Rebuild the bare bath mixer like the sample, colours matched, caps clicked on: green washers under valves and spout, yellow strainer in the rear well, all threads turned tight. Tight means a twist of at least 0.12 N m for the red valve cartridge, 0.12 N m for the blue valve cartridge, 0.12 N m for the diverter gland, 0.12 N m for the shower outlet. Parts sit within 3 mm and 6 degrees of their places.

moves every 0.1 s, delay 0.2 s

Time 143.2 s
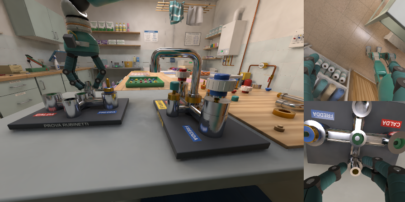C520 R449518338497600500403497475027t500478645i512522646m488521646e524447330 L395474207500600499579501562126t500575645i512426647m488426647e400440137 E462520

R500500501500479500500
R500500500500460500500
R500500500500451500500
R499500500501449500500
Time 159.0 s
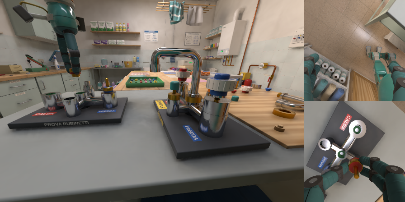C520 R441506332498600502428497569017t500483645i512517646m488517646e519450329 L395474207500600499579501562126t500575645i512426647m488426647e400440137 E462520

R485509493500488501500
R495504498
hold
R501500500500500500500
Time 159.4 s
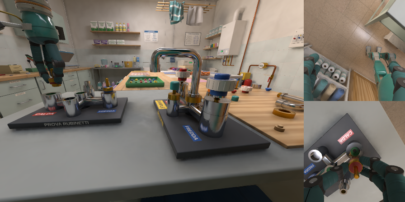C520 R431512328497600502413497550017t500483645i512517646m488517646e508455323 L395474207500600499579501562126t500575645i512426647m488426647e400440137 E462520

hold
R497502496501492500500
R493505491502482501500
R493508490502482501500
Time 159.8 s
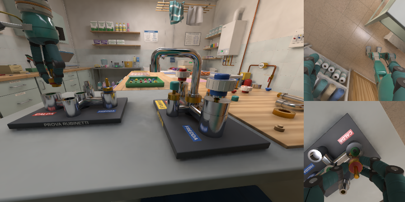C520 R431512328497600502412497548017t500483645i512517646m488517646e508455323 L395474207500600499579501562126t500575645i512426647m488426647e400440137 E462520

R496508493501488501500
R498507497500494500500
R500506500
R500505500
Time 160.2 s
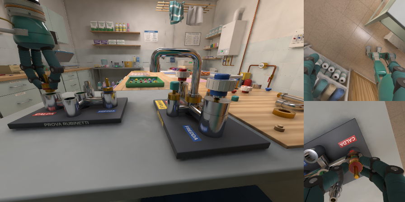C520 R429515324495600503404495527017t500483645i512517646m488517646e507456323 L395474207500600499579501562126t500575645i512426647m488426647e400440137 E462520

R500504500500501500500
R500503500500518500500
R500501499499541500500
R500501499499553500500
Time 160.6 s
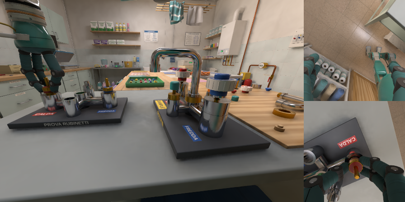C520 R429517324496600503405495530017t500483645i512517646m488517646e506458323 L395474207500600499579501562126t500575645i512426647m488426647e400440137 E462520

R500501499500557500500
R500501499500558500500
R500501499500558500500
R500501500499557500500
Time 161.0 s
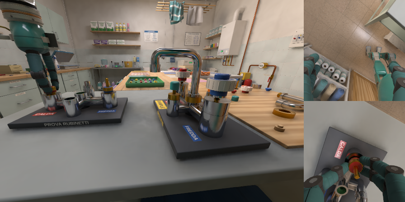C520 R429517324499600505455495589017t500483645i512517646m488517646e505457321 L395474207500600499579501562126t500575645i512426647m488426647e400440137 E462520

R500501500499557500500
R500501500500558500500e494496494
R500501500500558500500
R500501500499558500500
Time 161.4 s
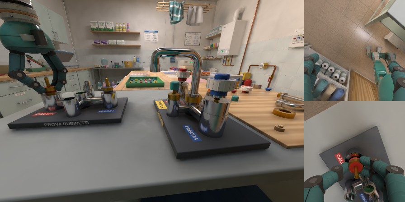C520 R428517324503600504538495592017t500483645i512517646m488517646e502457319 L395474207500600499579501562126t500575645i512426647m488426647e400440137 E462520

R501501500499558500500
R501501500500557500500
R501501500500557500500
R501501500499558500500
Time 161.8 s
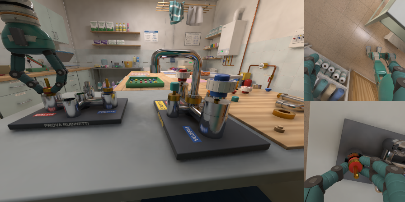C520 R428518324504600501595495530017t500482645i512517646m488516646e500456317 L395475207500600499579501562126t500575645i512426647m488426647e400440137 E462520

R501501500499558500500
R501500500499557500500i500486495m500484493
R502500500499557500500
R502500499499558500500e506493504
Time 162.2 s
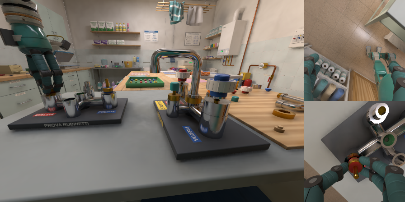C520 R428518325503600498585496447017t500482645i512517646m488516646e500456317 L395474207500600499579501562126t500575645i512426647m488426647e400440137 E462520

R501500499499558500500
R501500499499557500500
R502500499499557500500
R501500499499558500500
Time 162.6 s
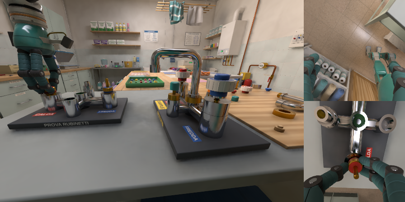C520 R428518325500600496514496401017t500482645i512516646m488516646e502453318 L395474207500600499579501562126t500575645i512426647m488426647e400440137 E462520

R501500498499558500500
R501500498500558501500
R501500498500557501500
R500500498499540500500
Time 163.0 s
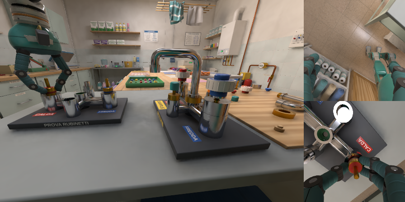C520 R429518325496600497434496425017t500482645i512516646m488516646e504450320 L395474207500600499579501562126t500575645i512426647m488426647e400440137 E462520

R500500499499517500500
hold
hold
Rt500513495i500491497m500489496
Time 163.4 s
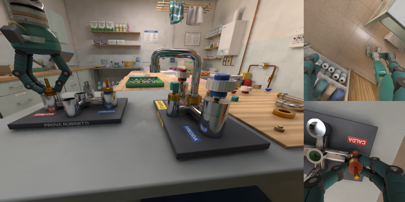C520 R429518325495600499407496464017t500482645i512517646m488516646e505448320 L395474207500600499579501562126t500575645i512426647m488426647e400440137 E462520

Rt500503499i500498499m500497499
Rt500499500i500501500m500501500
Rt500498500i500502500m500502500
Rt500497500i500503500m500503500
Rt500497500i500503500m500503500
hold
Ri500502500m500502500
R500500500500493500500t500499500i500502500m500502500
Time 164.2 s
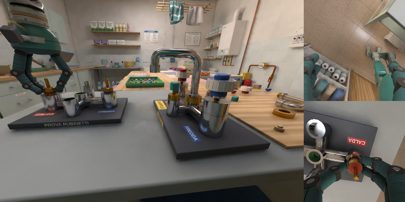C520 R429518324495600499407495464026t500478645i512520646m488521647e505448320 L395474207500600499579501562126t500575645i512426647m488426647e400440137 E462520

R500500501500471500500t500499500
R500499501501451499500
R499500501501444499500
R499500500501442499500
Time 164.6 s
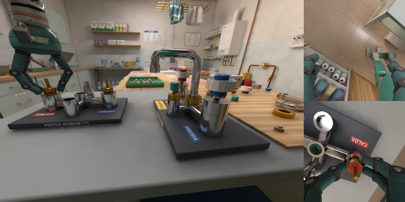C520 R429518325496600498421495438029t500477645i512522646m488523647e505449320 L395474207500600499579501562126t500575645i512426647m488426647e400440137 E462520

R499500500501442500500t500499500
R499500500501442500500
R499500500501442499500
R499499500501442499500
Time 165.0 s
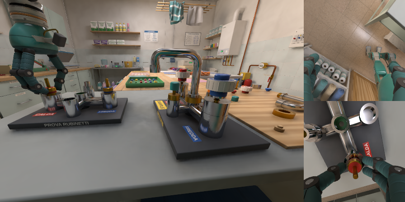C520 R428518325499600496496496400030t500476645i512523646m488523647e503452319 L395474207500600499579501562126t500575645i512426647m488426647e400440137 E462520

R500500499501442500500
R500500499501442500500e498500498
R500500499500442500500
R499500499500442500500
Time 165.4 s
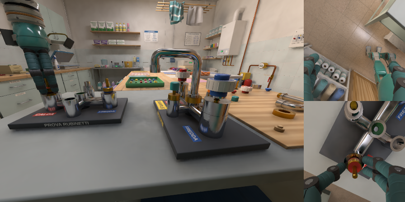C520 R428517324503600498574497433030t500476645i512523646m488523647e501455318 L395474207500600499579501562126t500575645i512426647m488426647e400440137 E462520

R499501499500442500500
R500500499500442500500
R501500499501442500500
R501500500501442500500
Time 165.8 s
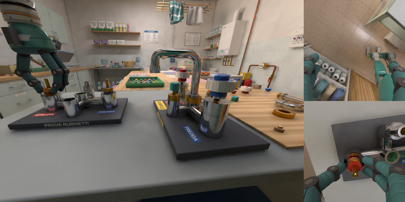C520 R428518324503600500599497514030t500476645i512523646m488523647e501455318 L395474207500600499579501562126t500575645i512426647m488426647e400440137 E462520

R500500500500442500500
R500500499500442500500
R501500500500442500500
R501500500500442500500
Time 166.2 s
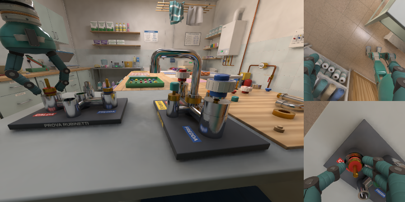C520 R428518324502600503553496585030t500476645i512523646m488523647e502456319 L395474207500600499579501562126t500575645i512426647m488426647e400440137 E462520

R501500500501442500500
R501500500501442500500
R501500500500442500500
R501500501500442500500
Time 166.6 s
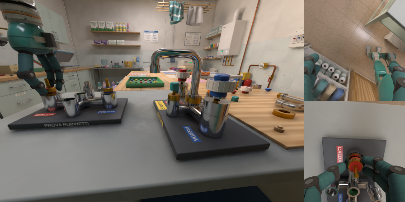C520 R429518324499600504468496595030t500476645i512523646m488523647e504457320 L395474207500600499579501562126t500575645i512426647m488426647e400440137 E462520

R501500502500442500500
R500500501500449500500
R500500500500471500500
R500500500501491500500
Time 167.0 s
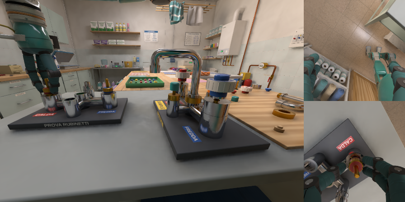C520 R429518324497600501407497538030t500476645i512523646m488523647e506459322 L395474207500600499579501562126t500575645i512426647m488426647e400440137 E462520

hold
R500500500500500500500
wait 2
Rt500504500i500496500m500495500
hold
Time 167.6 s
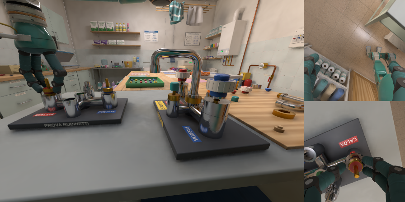C520 R429518324497600501402496522030t500476645i512523646m488523647e506459322 L395474207500600499579501562126t500575645i512426647m488426647e400440137 E462520

Rt500504500m500495500
Rt500504501i500496501m500495500
Rt500504501m500500499
Rt500502500i500501500
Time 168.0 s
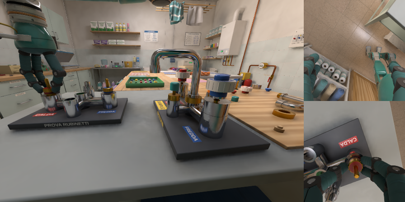C520 R429518324497600501402496522023t500480645i512520646m488519647e506459322 L395474207500600499579501562126t500575645i512426647m488426647e400440137 E462520

Rt500510496i500492497m500490497
Rt500523488i500481492m500478492
R500500500500507500500t500527485i500477490m500475490
R500500499500529500500e499494499
R500500499500550500500t500527486i500478490
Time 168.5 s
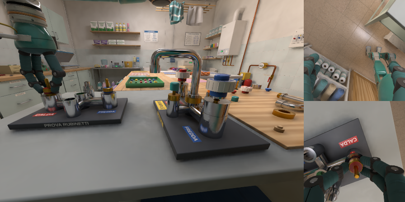C520 R429518324497600501402497522018t500483645i512518646m488517646e506459322 L395474207500600499579501562126t500575645i512426647m488426647e400440137 E462520

R500499499499558500500t500526486
R499499499499559500500
R499500499499559500500t500529484i500475489m500474489
R500500499500559500500t500528485i500476490m500475490
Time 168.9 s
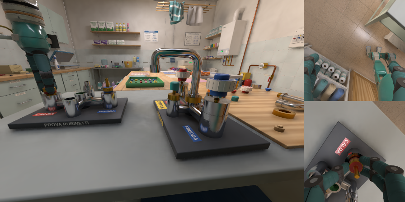C520 R429517324498600503434496575016t500484645i512517646m488517646e505457322 L395474207500600499579501562126t500575645i512426647m488426647e400440137 E462520

R500500499500558500500t500531482i500474488m500473488
R500500500499558500500t500534479i500471486m500470486
R500500500499559500500t500536477i500470484m500469484
R500500500499559500500
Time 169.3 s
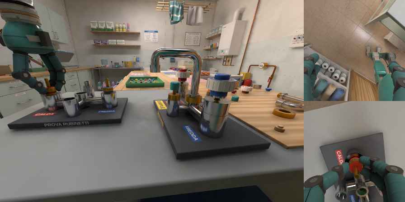C520 R428518324501600504516496599016t500484645i512517646m488517646e503456320 L395474207500600499579501562126t500575645i512426647m488426647e400440137 E462520

R500500500499559500500
R501500499500559500500i500470485
R501500499500559500500e499495498
R501500499499559500500
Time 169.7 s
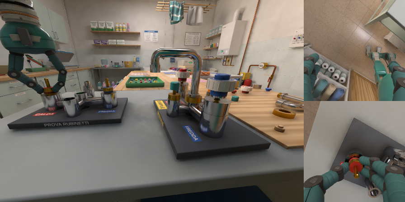C520 R428518324503600502586496550016t500484645i512516646m488516646e501456318 L395474207500600499579501562126t500575645i512426647m488426647e400440137 E462520

R501499499499559500500
R501500499499558500500
R501500499500558501500
R501499499500559501500
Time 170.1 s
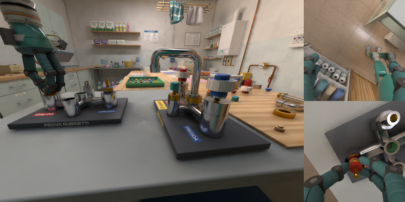C520 R428518324504600499593496464016t500483645i512516646m488516646e500455317 L395474207500600499579501562126t500575645i512426647m488426647e400440137 E462520

R501499499499559500500
R501499499499559500500
R501499498500559500500
R501499498500559500500e505490501
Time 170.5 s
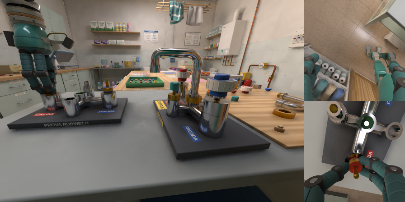C520 R428518325501600497532497405016t500483645i512516646m488516646e502454318 L395474207500600499579501562126t500575645i512426647m488426647e400440137 E462520

R501499498499558501500
R501499498499558501500
R500499498499559500500
R500499498500552500500
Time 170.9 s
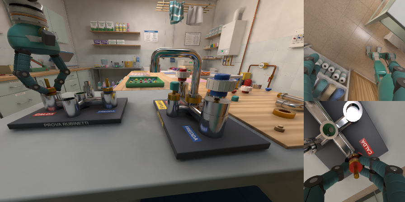C520 R429518325498600498447497415016t500483645i512516646m488516646e504450319 L395474207500600499579501562126t500575645i512426647m488426647e400440137 E462520

R500499498500529500500
R500499499500509500500
hold
Rt500533480i500473487m500472487
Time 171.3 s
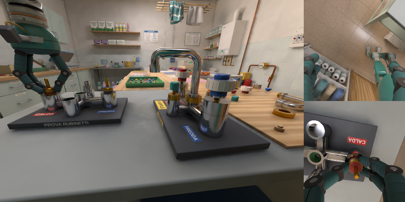C520 R429518325497600500405497469016t500484645i512516646m488516646e504448319 L395474207500600499579501562126t500575645i512426647m488426647e400440137 E462520

Rt500522489i500482493m500482493
Rt500506498i500496499m500495499
Rt500499500i500501500m500501500
Rt500498500i500502500m500502500
R500500499t500498500i500503500m500503500
Rt500497499i500503499m500503499
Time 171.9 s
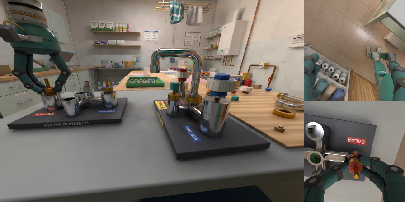C520 R429518325497600500405497470020t500481645i512518647m488518647e504447319 L395474207500600499579501562126t500575645i512426647m488426647e400440137 E462520

Rm500503499
Ri500502500m500502500
R500500501500493500500t500499500m500502500
R500500501500471500500t500499501i500502501
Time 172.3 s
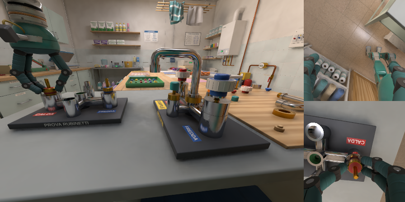C520 R429518324497600500405497470026t500478644i512521646m488521646e504447319 L395474207500600499579501562126t500575645i512426647m488426647e400440137 E462520

R500500501500451500500t500499501m500501500
R499500500500443500500t500499501
R499500501501442500500
R499500500501441500500
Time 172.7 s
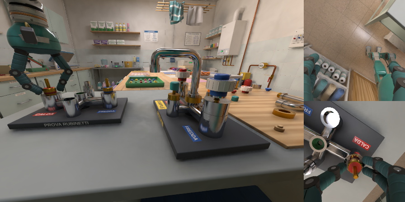C520 R429517324498600498432497427029t500477645i512522647m488522646e504449319 L395474207500600499579501562126t500575645i512426647m488426647e400440137 E462520

R499499500501441500500
R499500500501441500500
R499500500501441500500
R500500499500442499500
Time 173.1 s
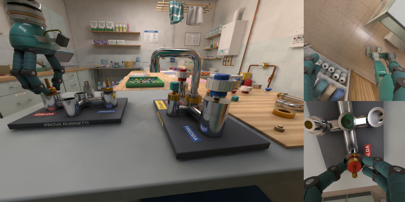C520 R428517324500600497513497401029t500476646i512523647m488522646e503453319 L395474207500600499579501562126t500575645i512426647m488426647e400440137 E462520

R500500499500442500500
R499500500500441500500
R499500500501441500500
R500500499501441500500
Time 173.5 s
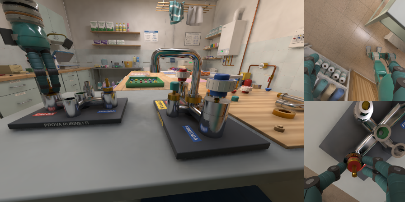C520 R428517324503600498585497447029t500476646i512523647m488522646e501455318 L395474207500600499579501562126t500575645i512426647m488426647e400440137 E462520

R500500499501441500500
R500500499500442500500
R501500499500442500500e503498502
R501500499500441500500
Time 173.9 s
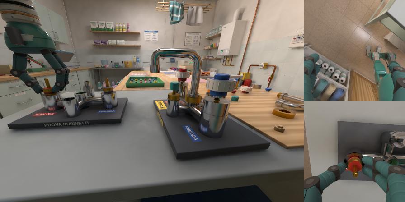C520 R428517324503600501598496522029t500476646i512523647m488522646e501456318 L395474207500600499579501562126t500575645i512426647m488426647e400440137 E462520

R500500499500441500500
R501501500500442500500
R501500501501442500500
R501500500501441500500
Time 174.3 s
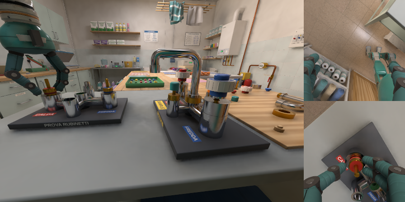C520 R428518324501600503535497594029t500476646i512523647m488522646e502456319 L395474207500600499579501562126t500575645i512426647m488426647e400440137 E462520

R501500500500441500500
R501500500500441500500
R501500501500442500500
R500500501500442500500
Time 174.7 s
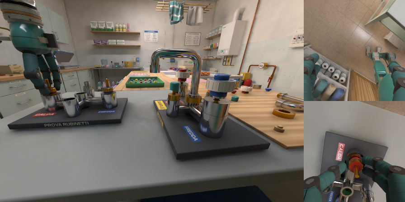C520 R429518324499600503450496586029t500476646i512523647m488522646e504457321 L395474207500600499579501562126t500575645i512426647m488426647e400440137 E462520

R500500501500449500500
R500500500501470500500
hold
R500500500500499500500
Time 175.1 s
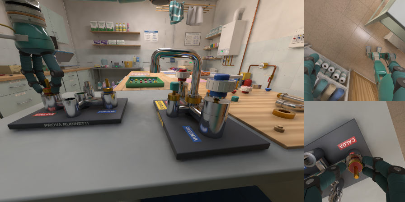C520 R429518324497600501404497526029t500476646i512523647m488522646e505459322 L395474207500600499579501562126t500575645i512426647m488426647e400440137 E462520

hold
hold
Rt500505500i500495500m500496501
hold
Rt500505500i500495500m500496500
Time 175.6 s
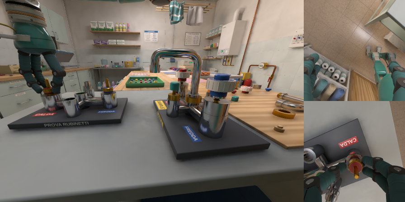C520 R429518324497600501403497523029t500476646i512523647m488522646e506459322 L395474207500600499579501562126t500575645i512426647m488426647e400440137 E462520

Rt500505500i500495500m500494500
Rt500501500i500495500m500499500
Rt500511496i500492497m500491497
Rt500526487i500481491m500480491
Rt500537476i500471484m500470484
